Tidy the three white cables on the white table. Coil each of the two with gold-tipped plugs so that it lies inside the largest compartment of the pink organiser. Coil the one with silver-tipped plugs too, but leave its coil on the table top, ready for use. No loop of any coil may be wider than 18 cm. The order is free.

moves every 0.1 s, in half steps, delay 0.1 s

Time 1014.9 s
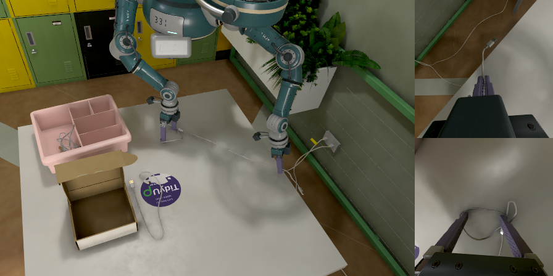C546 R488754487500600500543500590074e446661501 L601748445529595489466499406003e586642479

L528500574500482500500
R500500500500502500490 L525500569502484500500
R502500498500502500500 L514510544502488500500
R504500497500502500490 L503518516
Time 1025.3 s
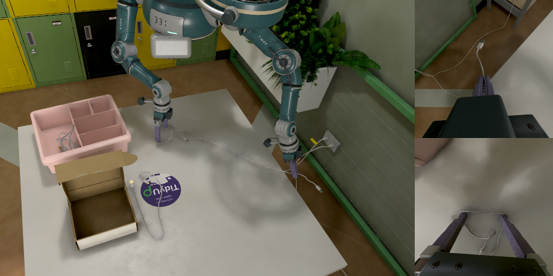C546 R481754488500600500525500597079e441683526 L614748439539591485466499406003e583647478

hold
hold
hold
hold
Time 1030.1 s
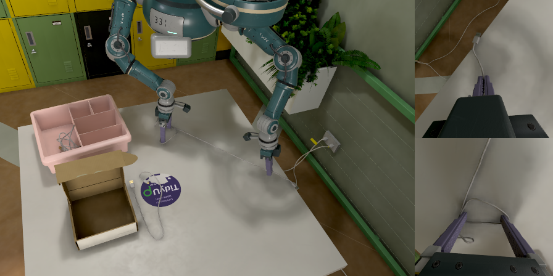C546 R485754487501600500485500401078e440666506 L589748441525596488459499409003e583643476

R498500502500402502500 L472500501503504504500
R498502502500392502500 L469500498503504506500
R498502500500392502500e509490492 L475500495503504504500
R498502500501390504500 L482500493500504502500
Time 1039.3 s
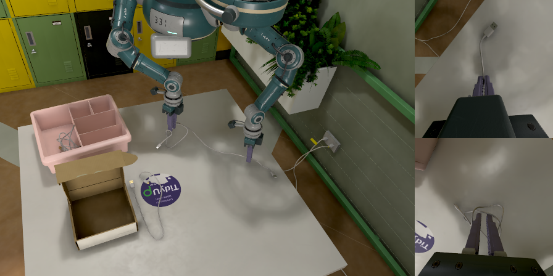C546 R492742485500600500552500586012e445656498 L571751458511599495467499406003e585644479

R515488491e507506503 L500514500e488506490
R509492494e499516508
Re494520511
Re494520511 L500500500502500500513
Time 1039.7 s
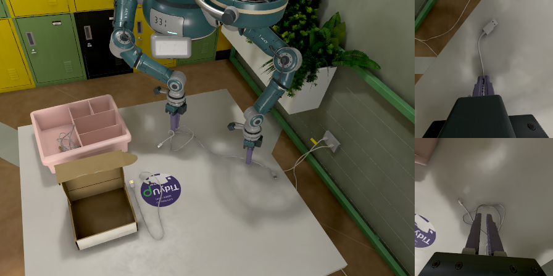C546 R494740483500600500552500586012e446657499 L571754458511599495467499406003e584645477

R504498497
R505496495 L500500500500500500500
hold
hold
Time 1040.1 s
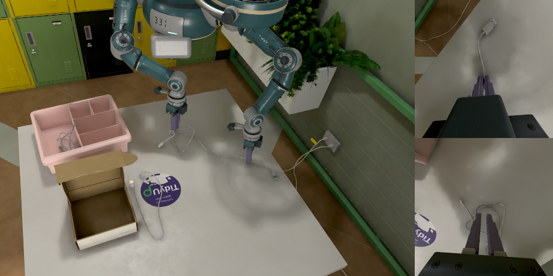C546 R495740483500600500552500586012e446659500 L571754458511599496467500406008e584645477

hold
R502500500
hold
hold
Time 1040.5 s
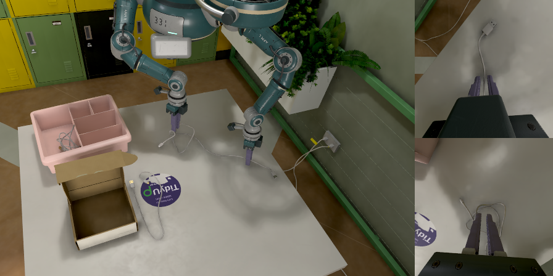C546 R495740483499600500552500586012e447659500 L571754458511599496467499406016e584645477

hold
R511492496496504489500 L508486497500500500507
R523486494492508479500 L517474493500504500512
R527484491491518475500 L530472484502518502500
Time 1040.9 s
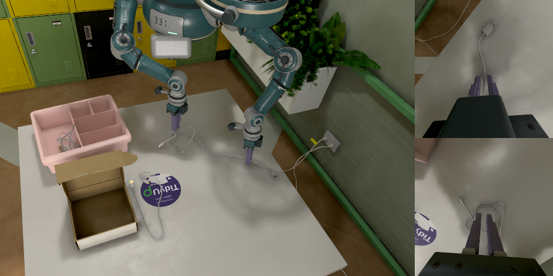C546 R496739483502600499552500585012e446659500 L571753458511599496467500406016e584644478

R527488491496534476500 L541480478505534503514
R519492492505568481500 L546490475505544505500
R511498496513598483500e490532524 L546498475505550505511
R504500497518612487500e495536527 L546500473505554505500
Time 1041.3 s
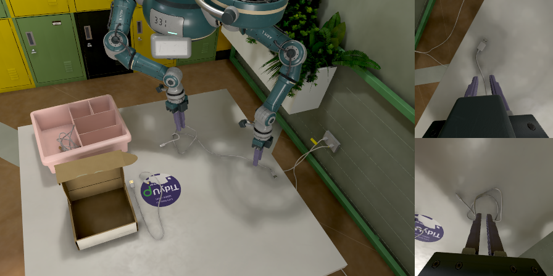C546 R501736481517598493574492567012e440661502 L579748454508600496448501415030e587640480

R500502500521614490500 L546500473505554505500
R500500500523614492500 L547500471505554505500
R500500500523614490500 L544502474505552505503
R500500500523614490500 L533508480503540504500
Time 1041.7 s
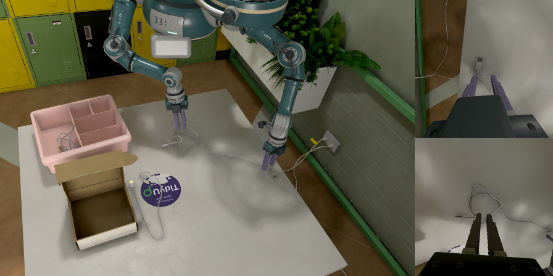C546 R502736481519598492597480489012e440668507 L589748448503600498419501441033e586642479

R500500500523616492500e512532530 L522514488503528504500
R500500500523614492500 L511520494500514502500
R500502500523616490500 L504524497
R500500500521614490500 L500520500
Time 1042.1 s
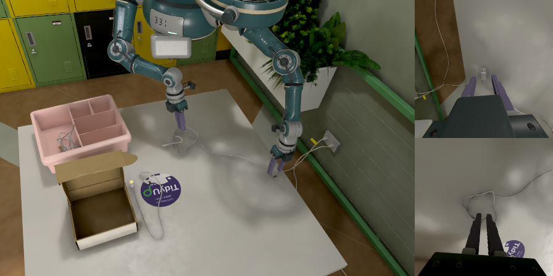C546 R502736481519598493553483417012e442674513 L595751445499600500409499459036e583648478

R500500500521614492500 L500514500
R502500500521614492500e510508512 L500508500
R500500500523616492500e503502504 L500504500500500498464
R498500500523616490500e500500500
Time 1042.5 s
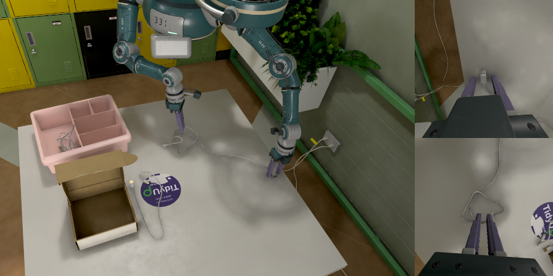C546 R502736481519598492473498404012e445678517 L595754445499600499409499459036e581651478

R500500500523614490500e500500500
R500500500521614492500e500500500
R500500500521608492500e502502502
R500500500513568494500
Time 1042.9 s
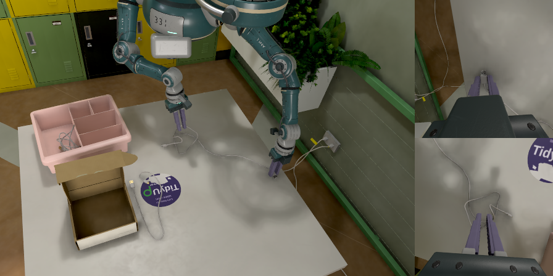C546 R502736480519598492410514458012e445678517 L594755445500600499409500459015e581651477

R500500500506526497500
hold
hold
R500500500508546497500e497496494
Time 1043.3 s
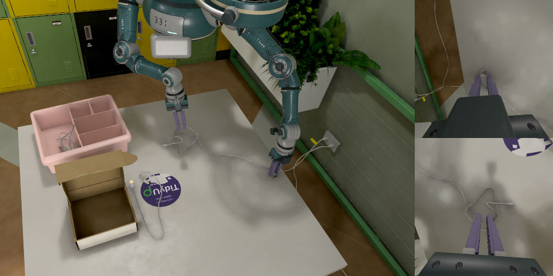C546 R502736481519598492402518488012e445678518 L594754445500600499409500459014e581651477

R500500500517592493500e497496496
R500500500523612492500e500500500
R500500500523614490500e502502500
R500500500523616490500e500500500
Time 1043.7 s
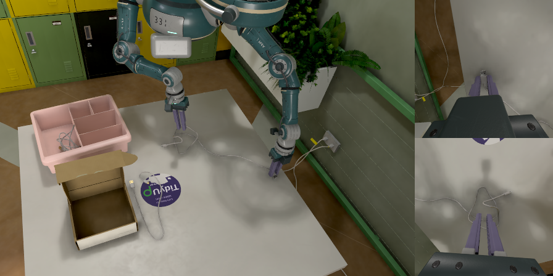C546 R502736481519598492411521541012e445678518 L594755445500600499409500459014e581651477

R500500500523616492514e500498498
R500500500523616492500
R500500500521608492500
R500502502513568494500
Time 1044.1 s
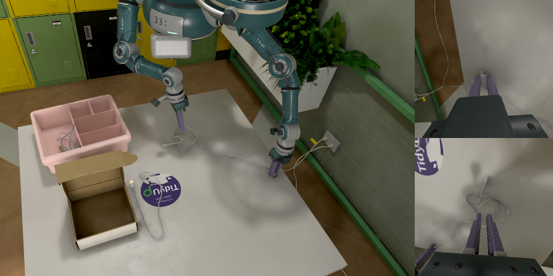C546 R502736480519598492475513596012e446679518 L594754445500600499409500459014e581651478

R500502500506526497500
hold
hold
hold
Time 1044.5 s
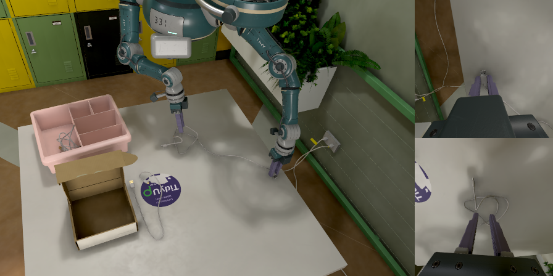C546 R502737481519598492505507600026e448680521 L594754445500600499409500459014e581651478

hold
R507508495501500504519 L500498500500498500500
R514520487501500508529e522484478 L498498500500492500500
R514534487501500508500e524484477 L498496498498484498500
R505546493501500508500e522488486 L496494499498478498500
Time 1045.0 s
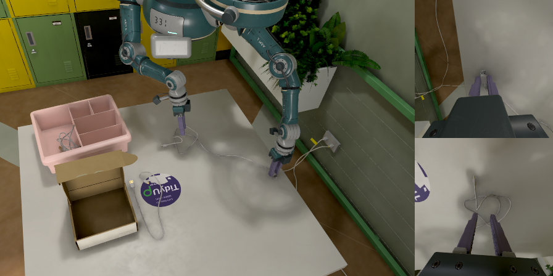C546 R504739479516599493505506600033e450679519 L594754445501600499410500456014e581651477

R502552498e519490490 L496494501497472496500
R500552498500500502509e517494495 L496494499497468496500
R500544500e513494495 L494494499495466497500
R500532502e509494494 L496492501495468497500
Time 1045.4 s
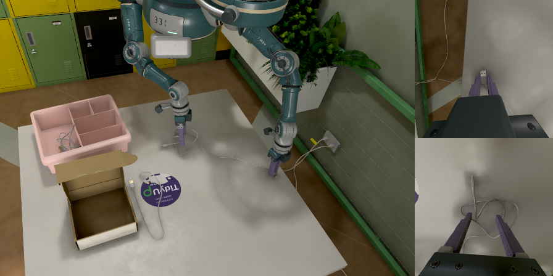C546 R504751478512599494504505600056e455677516 L593753444503600497422501438014e582648477

R502516498498500500500e502492489 L496494501498478498500
R500506498e495492487 L498498500
R498500500500500500512e494490487
R498502500e496490489 L498498500500488498500
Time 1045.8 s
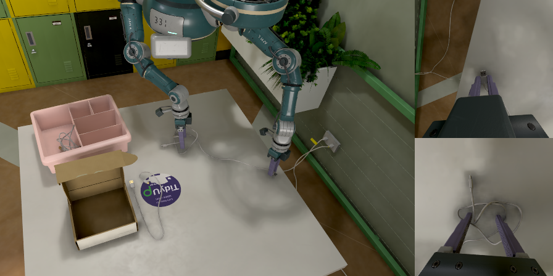C546 R504754478512599493504506600060e456675514 L593752445505600496431501428014e583646477

R496504501500500502515e499494492 L496496501497474496500
R488504502503500504500 L496494499495466497500
R480506514 L496492503495466497500
R465504521503500508500 L494494503498468498500e507498507
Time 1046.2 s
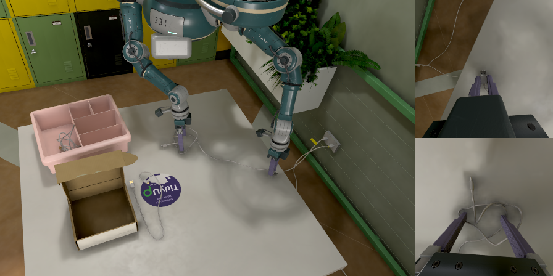C546 R503754478511599494505505600079e455673512 L592751444508600495445500416014e583644476

R452504525504500511500 L492496501498472498500
R448504528504500511500 L496498503498480498500
R451504530506500513500 L498496498498488498500
R458504526506498511500 L502492498500494498500
